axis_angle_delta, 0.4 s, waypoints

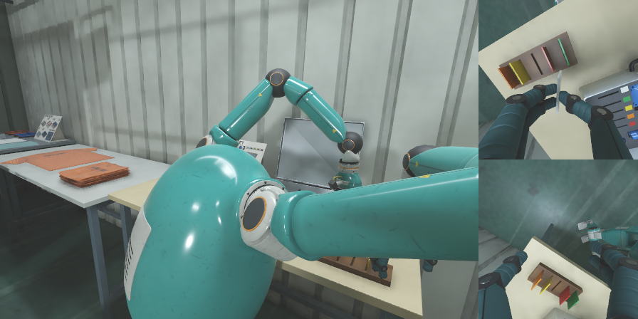R 328 -303 153, 0 0 -100, -96 28 1, 96, tips 0 -57 146, 12 56 147, -12 56 147. L 422 -42 138, 3 -4 -100, -12 99 -5, 0, tips 0 8 143, 12 -8 145, -12 -8 145. Base. Camera -191 -605 511, 37 89 -25, 92 -38 1

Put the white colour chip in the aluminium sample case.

right position: 0.0 0.0 0.0; rotation: -0.99 -0.09 0.12 0.1; gripper: 9.6; thumb: 0.0 -0.1 0.0; index: 0.0 0.1 0.0; middle: 0.0 0.0 0.0
left position: 1.9 7.9 0.0; rotation: -0.05 -0.09 -0.99 30.9; thumb: 0.0 -1.6 -0.9; index: 0.0 1.2 -0.6; middle: 0.0 1.4 -0.6
base: 0.0 0.0 0.0
